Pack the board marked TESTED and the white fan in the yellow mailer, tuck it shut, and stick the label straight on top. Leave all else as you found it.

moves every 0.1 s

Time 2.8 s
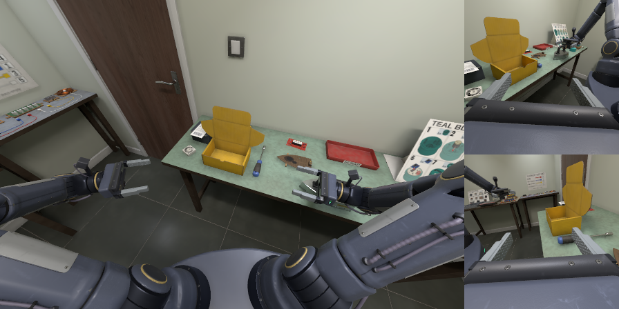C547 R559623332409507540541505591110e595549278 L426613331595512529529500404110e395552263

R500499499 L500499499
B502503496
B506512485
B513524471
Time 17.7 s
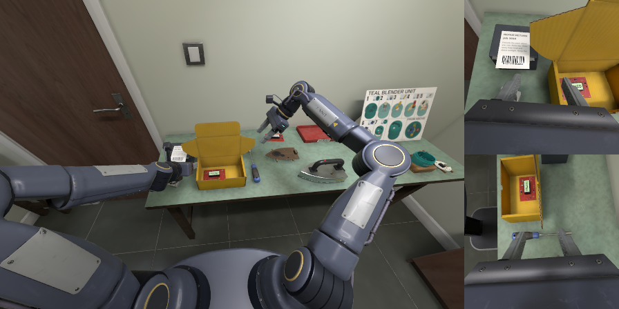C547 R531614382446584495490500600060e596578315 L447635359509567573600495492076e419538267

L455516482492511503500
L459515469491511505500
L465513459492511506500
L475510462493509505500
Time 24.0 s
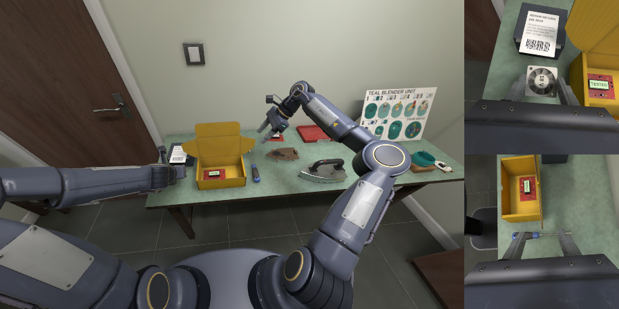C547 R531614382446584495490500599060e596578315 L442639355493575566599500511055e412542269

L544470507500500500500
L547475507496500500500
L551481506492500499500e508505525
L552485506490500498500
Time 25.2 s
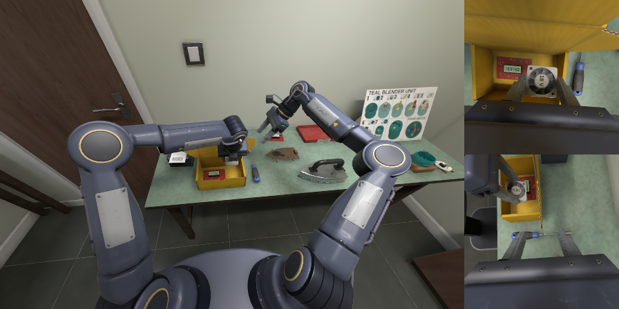C548 R531614382446584495490500600060e595578315 L499631362497595531600501509055e436554304

hold
L498499499
hold
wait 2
L498499499
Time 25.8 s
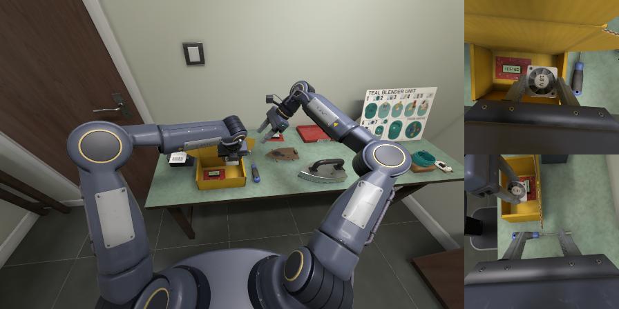C547 R531614382446584495490500600060e596578315 L499631362497595531600500509055e436554304

hold
hold
hold
L500518501500499500508
L500537502
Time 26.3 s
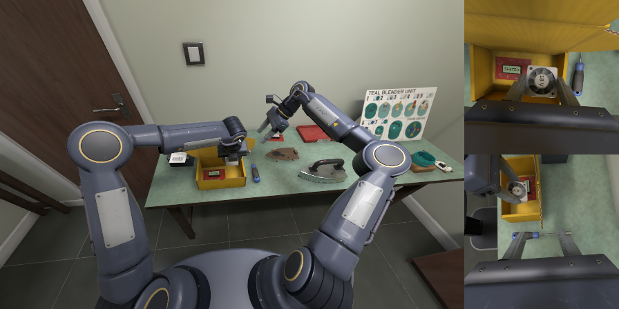C547 R531614382446584495490500600060e596578315 L499633363497595531600500509055e436555306

L500546501
L499543499
L499536498
L499528499
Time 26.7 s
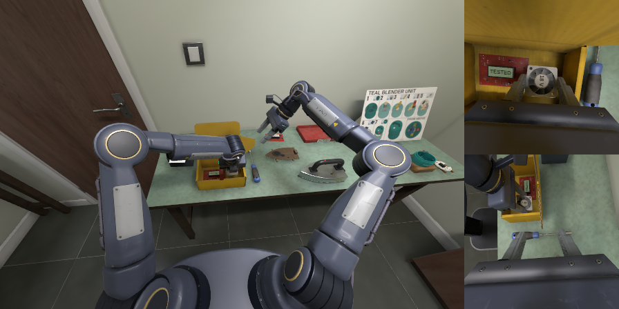C547 R531614382446584495490500600060e595578315 L499652363497595531600500510055e439561311

L500520499
L499515499
L499509499
L499504499
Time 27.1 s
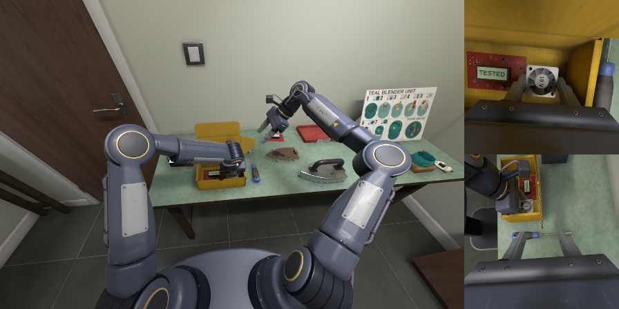C547 R531614382446584495490500600060e596578315 L499658363497595531600500510056e441563313

hold
hold
R499499499500500500481 L499501499500500500510
L499501499500500500507
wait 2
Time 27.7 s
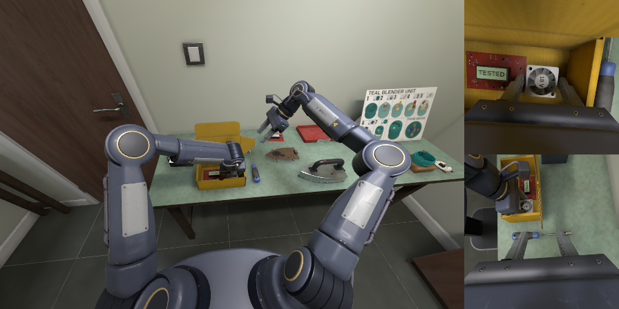C547 R531614382446584495490500600046e595578315 L499659363497595531600500510065e441563313

hold
hold
L499494499
L499486499
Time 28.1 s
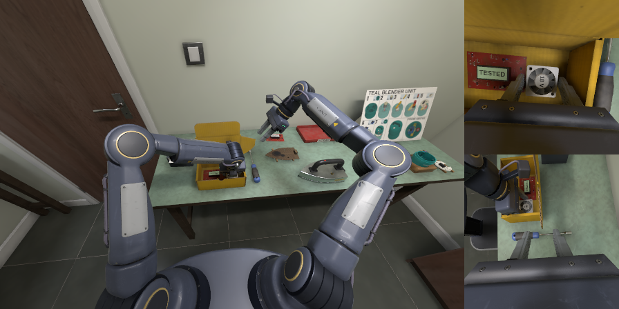C547 R531614382446584495490500600041e595578315 L499657363497595531600500510063e440563313

L499474500
L500462499
L497453498500502500500
L492451497501506500500
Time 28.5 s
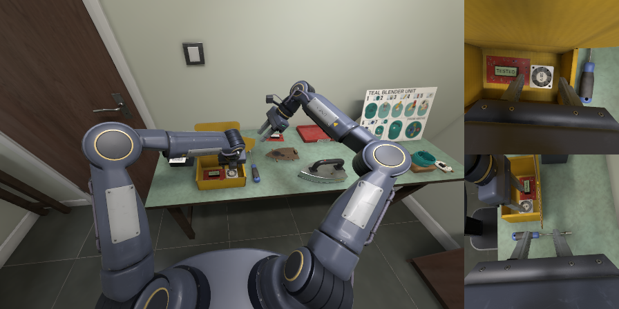C547 R531614382445584495490500600041e595578315 L498641363498595531600500507063e437558308

L484455498502510500500e475487481
L478462496503515500500
L475470495503518500500
L474473495503519499500
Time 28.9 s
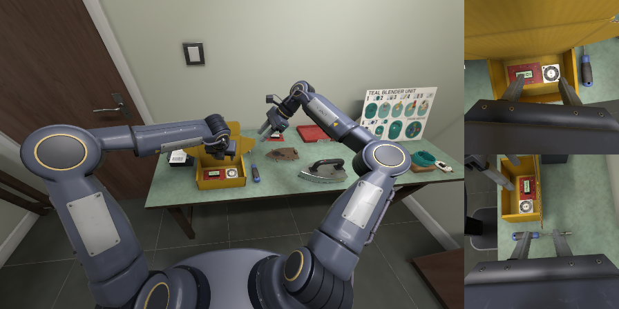C547 R531614382445584495490500599041e596578315 L489625362506593535599500484063e425552298

L475477496503518499500
L474478496503518499500
L473479497503519498500
L474481498503519498500
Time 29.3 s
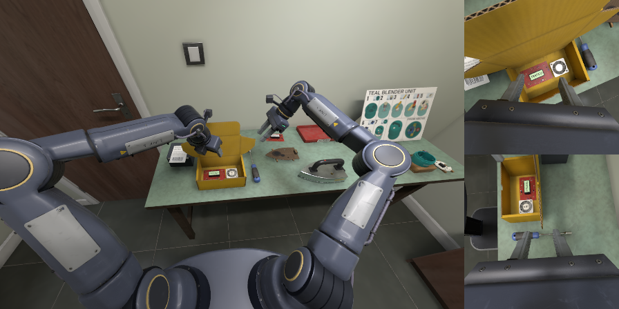C547 R531614382446584495490500599041e596578315 L478616361518592536591499459063e413550288

L473482499504519498500
L472484500504519498500
L472486501504518497500
L472488502503518497500
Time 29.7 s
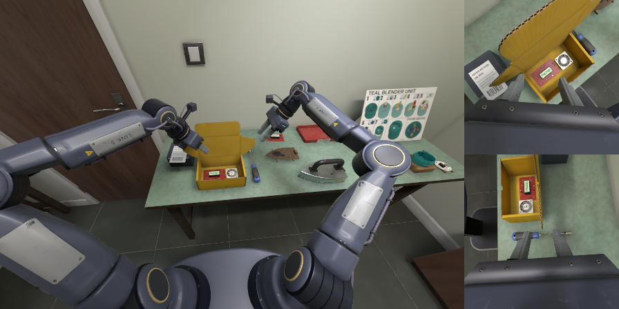C547 R531614382446584495490500600041e596578315 L467610361531589535576499436063e403551279

R494508499 L472490503503518497500
R485525498 L471492505504519496500
R480532497 L471494507504519496500
R483526498 L472496507503518496500e472533511
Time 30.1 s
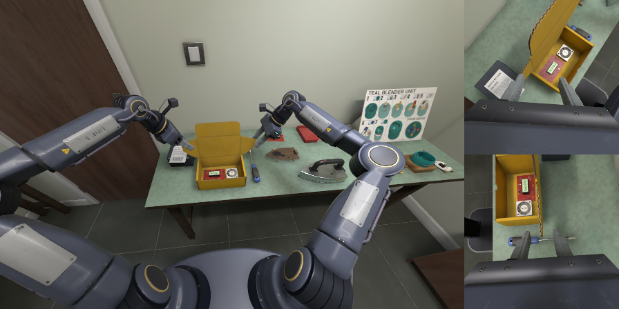C547 R525624381446584494490500599041e596581317 L455606364544585529556499417063e393558277

R490515498 L474499507503518496500e473539516
R495507498 L473502508503518495500
L476506510503519495500
L479510511502518496500
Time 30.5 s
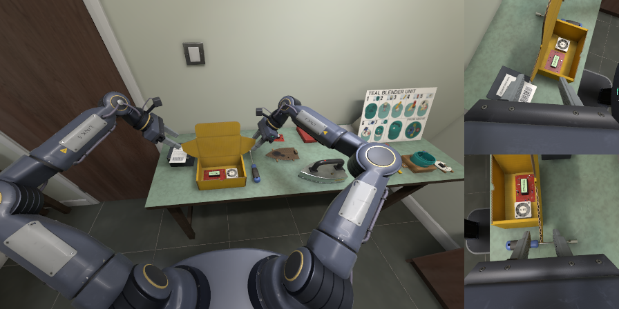C547 R523627381446584495490500600041e596582318 L444608368557580519531500405063e384574284

L483518512502518496500
L489526513501518496500
L502533511501513497500
L521538507500506498500
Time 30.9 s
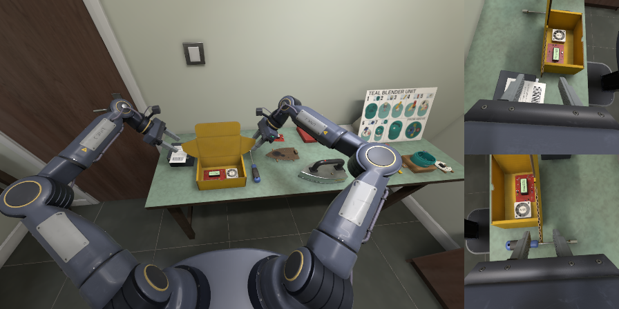C548 R523627381446584495490500600041e596582317 L442620373564576507510500401063e383587294

R501499499 L525531502500502500500
L515516500
hold
hold
R500499499
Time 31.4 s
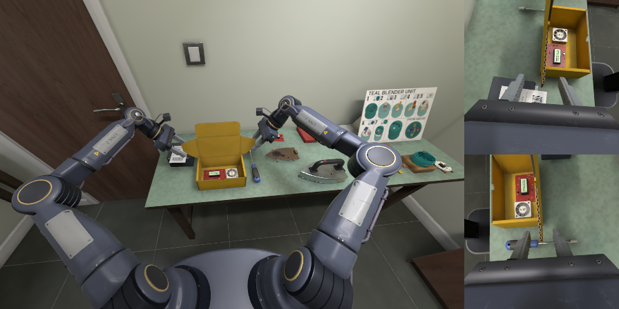C547 R523627381446584495490500600041e596582317 L447627374564577506509500400063e383591297

hold
hold
R501499499
L501499499
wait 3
R500499499500500500460 L500499499501500500460
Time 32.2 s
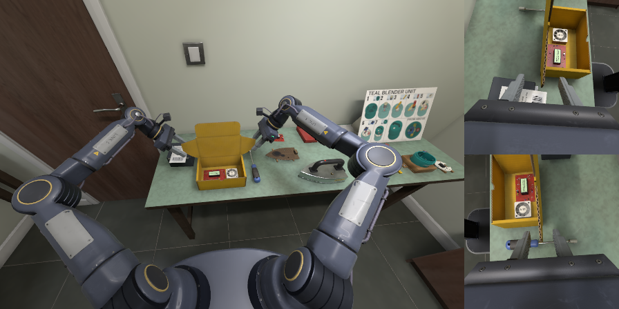C547 R523627381446584495490500600041e596582317 L447627374564577506509500400063e383591297

L500499499501500500460
L500499498500500500460
L500499499500500500460
L500500499500500500460
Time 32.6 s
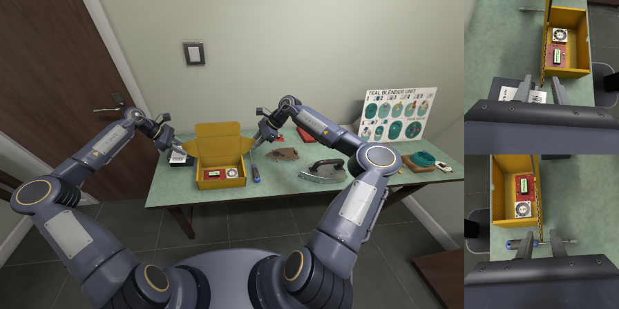C547 R523626381446584494490500600022e596582317 L447626374564577506509500400028e383591297

L500500499500500500471
hold
hold
hold
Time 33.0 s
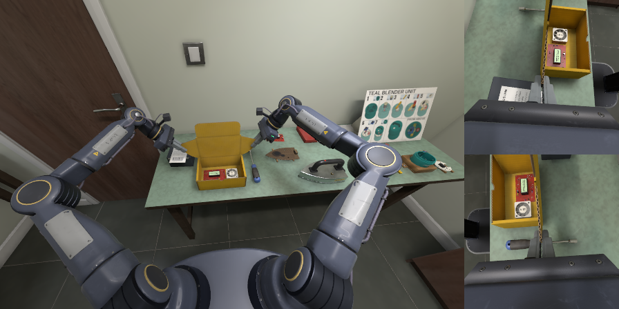C547 R523626381446584495490500600002e596582317 L447627374564577506509500400002e383591297

hold
R501500497500505500500 L501499497500495500500
R501500493500512500500 L501499493500488500500
R500500490500518500500 L502499490500482500500
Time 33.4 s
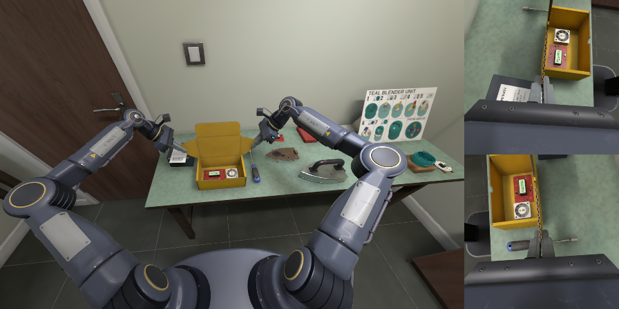C547 R523626380445584499498500600002e598581315 L447627372563577511517500402002e382590293

R500500489500520500500 L503499490500480500500
R499500490500520500500 L504499490500480500500
R498500490500520499500 L504499490500480500500
R497500490500520499500 L505499491500481500500
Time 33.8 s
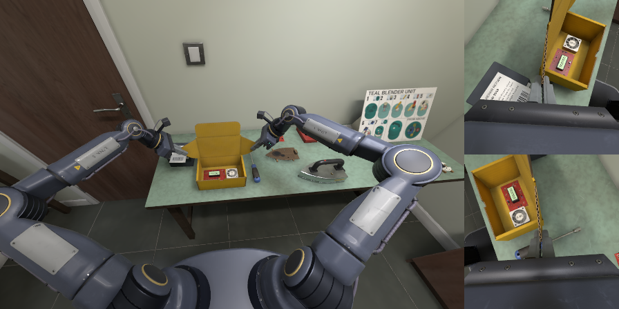C547 R523626376447583515527500596002e601572305 L449627369557576530546500411002e378581282

R497500490500520499500 L505499491500481500500
R496500491499519499500 L506499492500480500500
R496500491499519499500 L507499492500480500500
R495500491500520499500 L507499493500480500500
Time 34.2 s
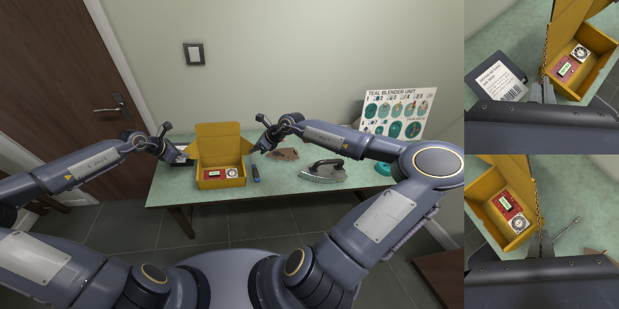C547 R521626373453584529554500584002e598561297 L451627366547576545569500428002e383568274

R495500491500520499500 L508499493499480501500
R494500492499519499500 L508499494499481501500
R494500493499519499500 L508499494499482501500
R494500494500518499500 L507499494499483500500
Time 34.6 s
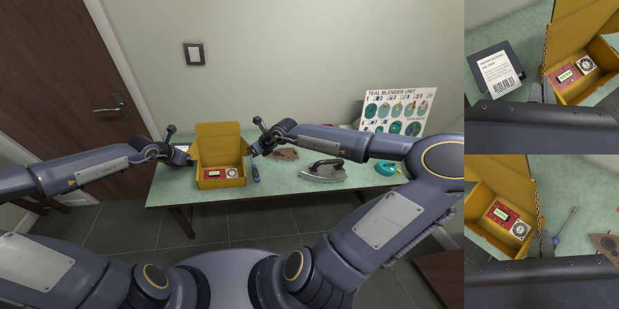C547 R518626370464584541576500565002e590551291 L454627364532576556587500451002e396552270

R495500495500516500500 L507499495499484500500
R495500495500515500500 L507499496499485500500
R494500496500515499500 L507500497499485500500
R494500496500514499500 L507500497500485500500
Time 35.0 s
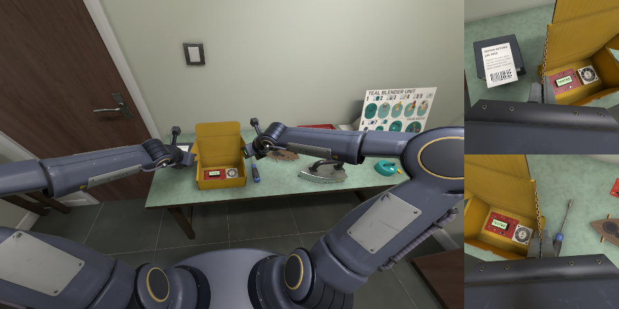C547 R516626368475584548589500546002e582546290 L457627362519576562596500471002e407544269

R494500496500515500500 L507500497500484500500
R493500496500516500500 L508500497500484500500
R493501496501517500500 L508501497501483500500
R493502496504517500500 L508502497503484500500
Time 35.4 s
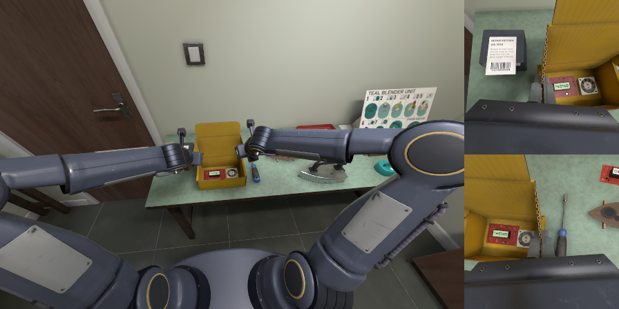C547 R513627367486583554597500524002e575543291 L460627361503575566600500495002e413542273

R494503495506515501500 L507503496506485500500
R495505494508513502500 L506504495508487500500
R497506493511510502500 L505506494510490500500
R499507493512507502500 L503507494512494500500
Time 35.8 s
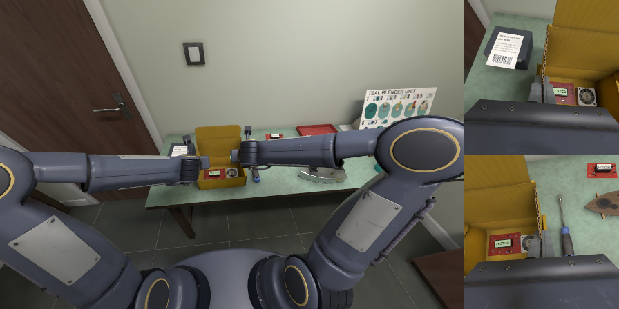C547 R510628365495576565600501506002e570542292 L463629360490567574599500513002e418543279

R500508494513504502500 L501508494513496501500
R501509494514502501500 L500509494514498501500
R501510494515502501500 L500510493515499501500
R502510494515501501500 L500510494515499502500
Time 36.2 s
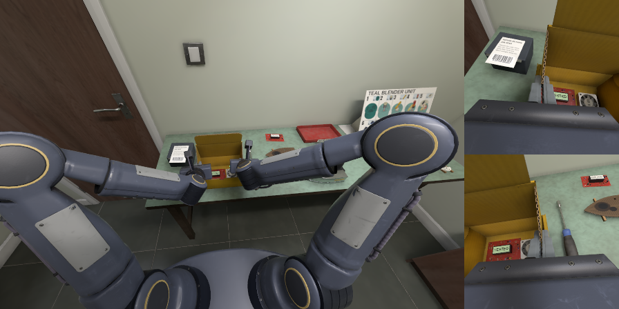C547 R510632362496560580600502504002e566543296 L464632358488549586599498515002e420546288

R502511495516500501500 L499511494516500502500
R503511496516498499500 L498511495516502503500
R504511496516495498500 L496511495515505505500
R504508497512495498500 L497508496511505505500
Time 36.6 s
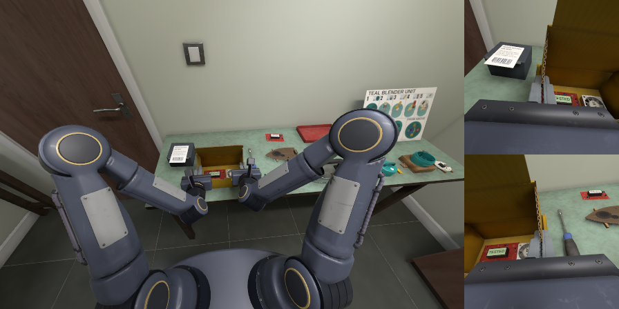C547 R511637361491539592600501509002e561550308 L463637356490527596599499510002e424556303

R502504498
L500501498501500500500
hold
hold
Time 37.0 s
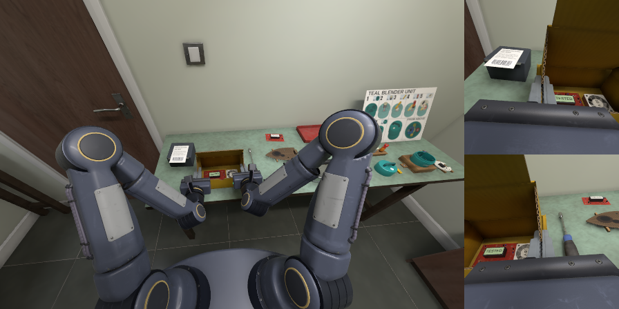C547 R512638360490534593599499511002e560552311 L463638355492522597600501508002e425560307

hold
hold
R501500500
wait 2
R501500499500501500540
R501500499500501500540
R501500499500500500540
R501500499500500500540
R501500499500501500540
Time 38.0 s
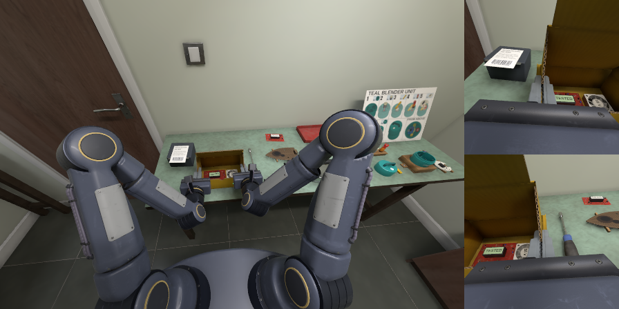C547 R512638360489534593599499512002e560552311 L463638355492522597600501508002e425560307

R500500499500501500540
R500500499500501500540
R500499498500501500540
R501496492500500500540
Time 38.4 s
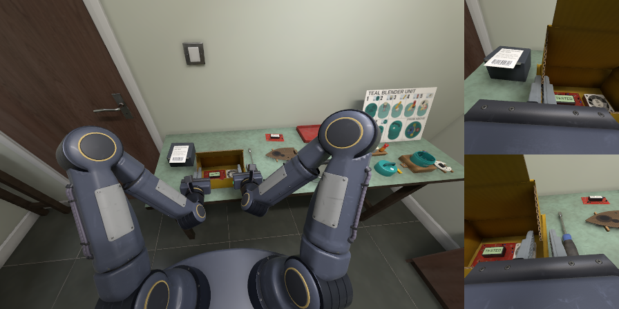C547 R512638360490535593599499511035e560552311 L463638355492522597600501508002e425560307

R501494486500499500534
R501493485498495502500
R500494487494491503500
R500496491492488503500
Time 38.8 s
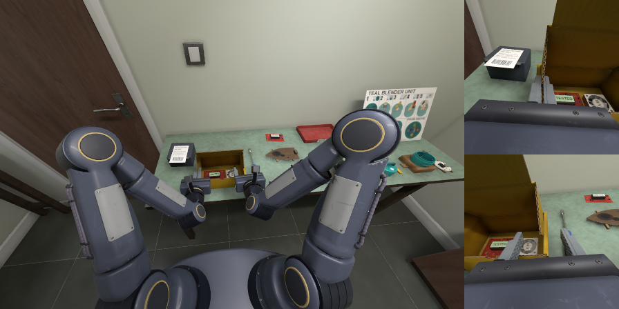C547 R512636355483538591598502518069e565548304 L463638355492522597600501508002e425560307

R499497495492487503500
R499498497491487503500
R498498498491486503500
R498498499491486502500
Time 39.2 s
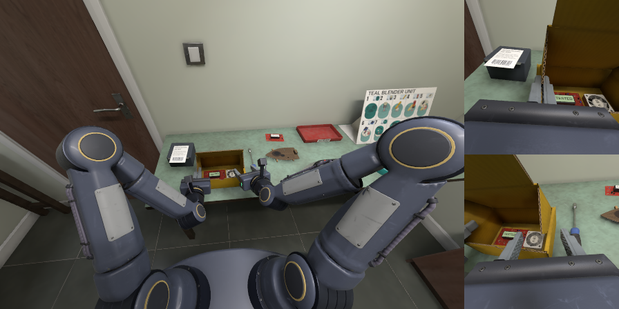C547 R511635354464547580593509536069e575543291 L463638355492522597600501508002e425560307

R498498499490486501500
R498497498490486500500
R499497498490487499500
R499496498491487497500
